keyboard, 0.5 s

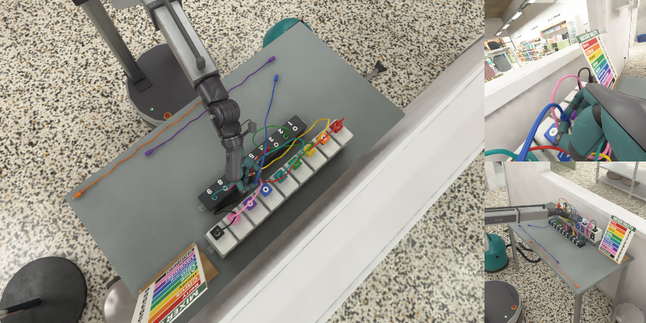R 60 764 148, 70 60 -38, -48 0 -88, 0, tips 17 35 105, 19 59 104, 7 32 69, -8 28 64, -17 31 56. Base. Camera 948, 2 96 27, 100 -2 0

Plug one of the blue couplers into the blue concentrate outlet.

> d31 f8 s11 i4 l1
